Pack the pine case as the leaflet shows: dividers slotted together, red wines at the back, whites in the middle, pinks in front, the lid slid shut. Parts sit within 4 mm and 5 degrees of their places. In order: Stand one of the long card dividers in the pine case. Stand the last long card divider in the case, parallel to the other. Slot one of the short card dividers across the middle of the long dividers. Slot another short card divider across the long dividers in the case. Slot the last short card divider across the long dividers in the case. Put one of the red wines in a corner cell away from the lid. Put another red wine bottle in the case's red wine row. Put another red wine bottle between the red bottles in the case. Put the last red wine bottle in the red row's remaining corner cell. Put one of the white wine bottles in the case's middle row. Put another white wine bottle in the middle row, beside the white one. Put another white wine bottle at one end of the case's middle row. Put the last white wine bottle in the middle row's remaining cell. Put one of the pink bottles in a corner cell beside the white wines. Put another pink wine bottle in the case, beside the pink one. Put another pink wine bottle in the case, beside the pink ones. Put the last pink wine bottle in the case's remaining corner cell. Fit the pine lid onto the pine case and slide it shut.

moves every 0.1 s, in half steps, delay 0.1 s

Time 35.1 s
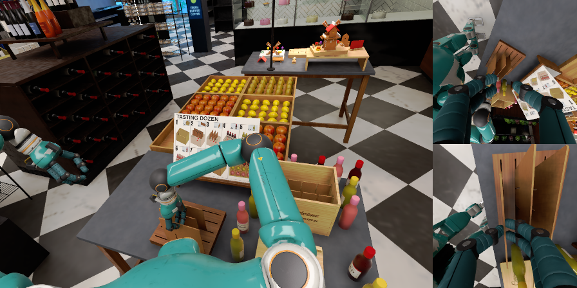C538 R447676364500600500538500593000t500492644i512506646m488506645e520604372 L377620379549587506488500599026t500522646i512479647m488479647e337585303

R535394511500510500500e539434485
R538390512499512498500e542438482
R540390513501512497500
R543392514502512499500
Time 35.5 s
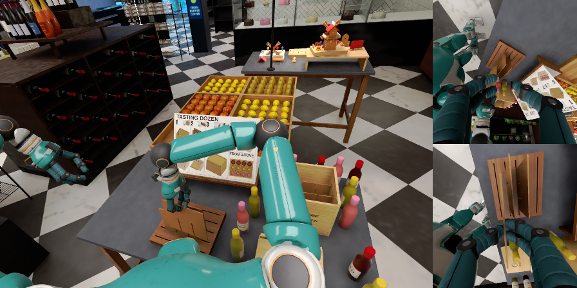C538 R455653367500600501545500589000t500492644i512506646m488506645e528591369 L377620379550587506488500599026t500522646i512479647m488479647e337585303

R555400516500516500500
R570410520499522498500
R587432525501526497500
R600454529501528497500
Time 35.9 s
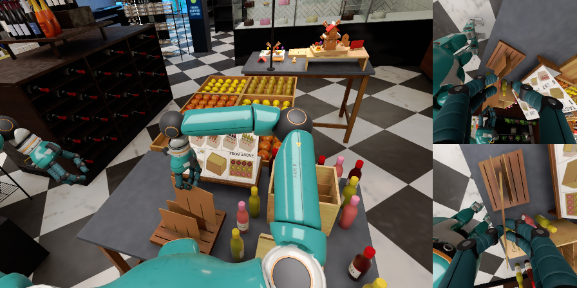C538 R468632371500600501557499582000t500492644i512506646m488506645e540581364 L377620379550587506488500599026t500522646i512479647m488479647e337585303

R609476531501532497500e586492463
R612492532501534497500e587500458
R613498534501534497500e582508458
R613500534501532497500
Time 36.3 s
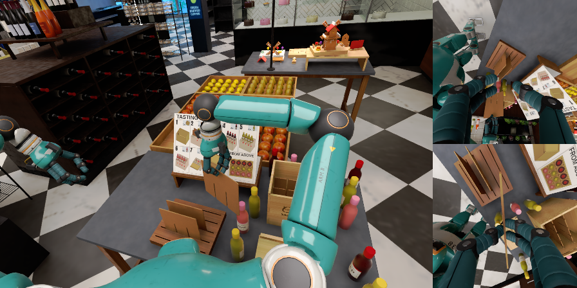C538 R492627378502600502575497566000t500492644i512506646m488506645e560580356 L377620379550587506488500599026t500522646i512479647m488479647e337585303

R615504533500532496500
R613500534501534497500
R612500532501534497500
R612500532500534496500
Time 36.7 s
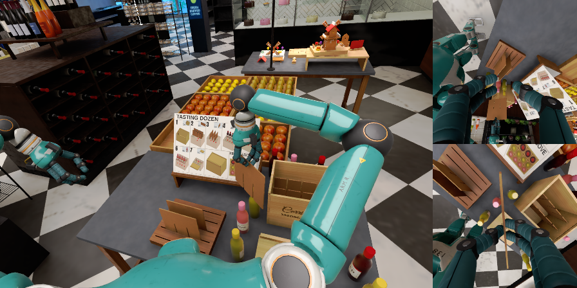C538 R517628386503600502589496545000t500492644i512506646m488506645e575583346 L377620379550587506488500599026t500522646i512479647m488479647e337585303

R615500533500534496500
R613502534501532497500e533506462
R612500532503532497500
R612500532502532495500
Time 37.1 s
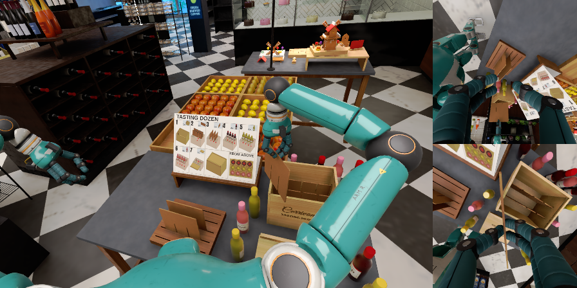C538 R542628393505600501598495521000t500492644i512506646m488506645e585586337 L377620379549587506488500599026t500522646i512479647m488479647e337585303

R602502530500530496500
R588500527499528498500
R570500520501522497500
R552502515501514497500
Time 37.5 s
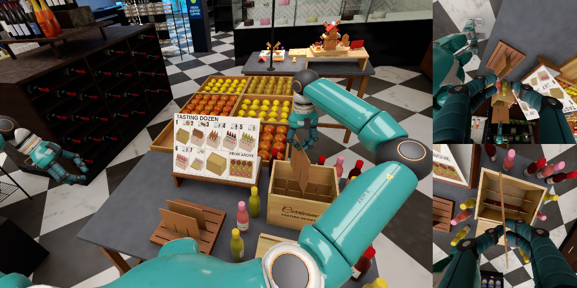C538 R563628400507600499600493498000t500492644i512506646m488506645e588587334 L377620379549587506488500599026t500522646i512479647m488479647e337585303

R533500510501510497500
R516500506
R508500503
R504500500500502500500
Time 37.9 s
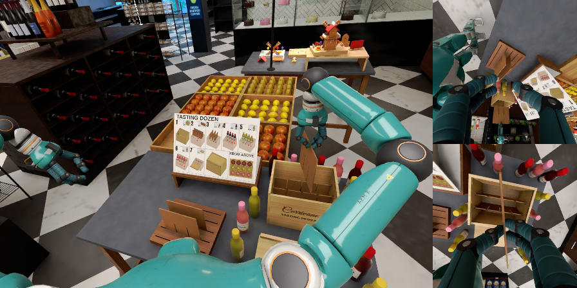C538 R570628402508600499599492492000t500492644i512506646m488506645e589588334 L377620379549587506488500599026t500522646i512479647m488479647e337585303

hold
hold
hold
R499514503
R497530503503502501500
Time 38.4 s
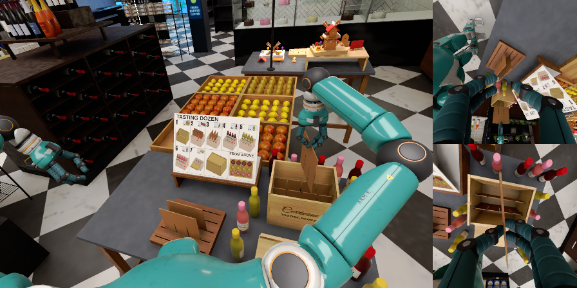C538 R570628402508600499599492491000t500492644i512506646m488506645e589589334 L377620379549587506488500599026t500522646i512479647m488479647e337585303

R498538501
R500536500501502502500
R500534500501508502500
R500528500501514502500
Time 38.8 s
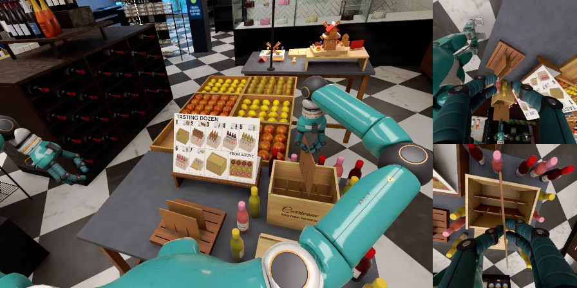C538 R570635402507600500599493490000t500492644i512506646m488506645e590590333 L377620379549587506488500599026t500522646i512479647m488479647e337585303

R500522500500522500500
R500518500500526500500e498496501
R500522500500522500500
R500526500500514500500
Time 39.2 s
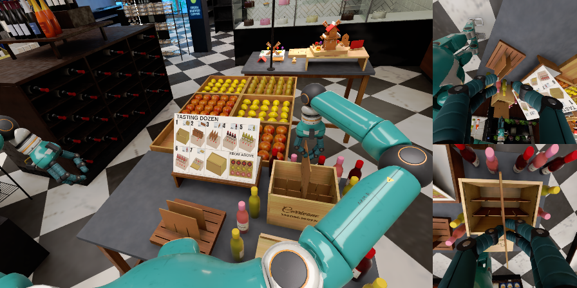C538 R570641402507600499596493473000t500492644i512506646m488506645e590591332 L377620379549587506488500599026t500522646i512479647m488479647e337585303

R500536500500508500500
R500540500
R500548500
R500558500
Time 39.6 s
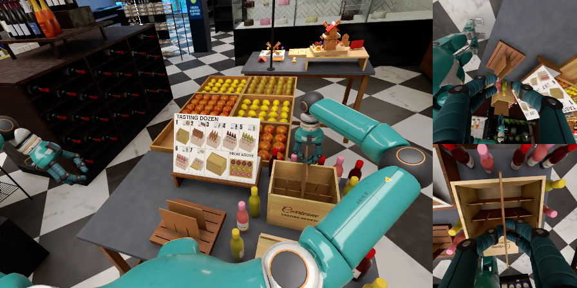C538 R570648402507600499595493468000t500492644i512506646m488506645e591593332 L377620379549587505488500599026t500522646i512479647m488479647e337585303

R500564500
R500566500
R500568500
R500568500
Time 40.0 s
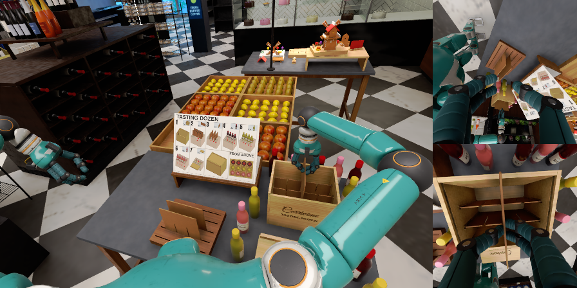C538 R570661402506600499595493468000t500492644i512506646m488506645e592596333 L377620379549587506488500599026t500522646i512479647m488479647e337585303

R500566500
R500562500e498512510
R502552499
R500540500
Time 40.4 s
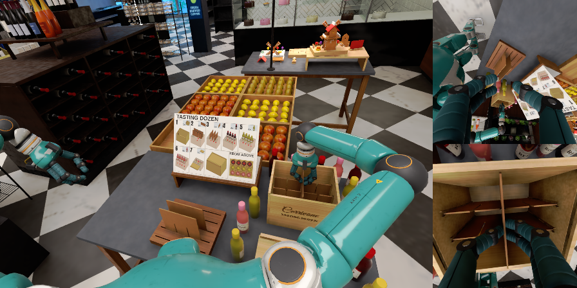C538 R570678402506600499595494468000t500492644i512506646m488506645e592601335 L377620379549587505488500599026t500522646i512479647m488479647e337585303

R500532500
R499526498
R500514500
R500504500
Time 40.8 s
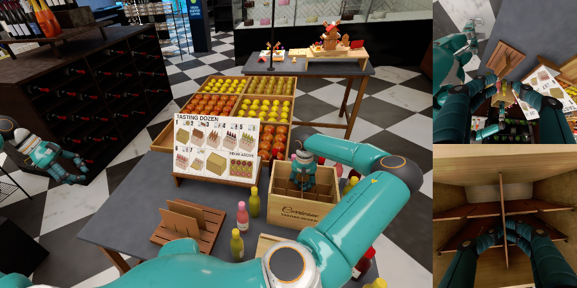C538 R570684402506600499595494468000t500492644i512506646m488506645e592603336 L377620379549587506488500599026t500522646i512479647m488479647e337585303

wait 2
Rt500512495i500489496m500490496
Rt500499500i500499500m500499500
Rt500499500i500501500m500501500
Rt500498500i500503500m500503500
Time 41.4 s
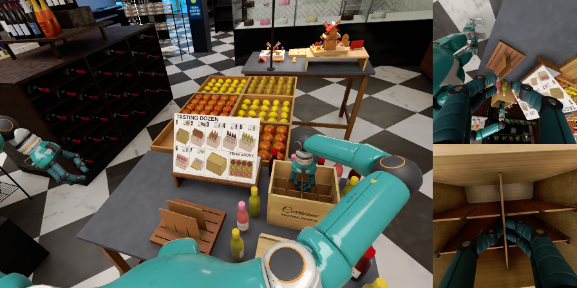C538 R570684402506600499595494468000t500491645i512507647m488507646e592603336 L377620379549587506488500599026t500522646i512479647m488479647e337585303

Rt500497499i500504499m500504499
Rt500495500i500507500m500505500
Ri500506500
R500500500m500504501
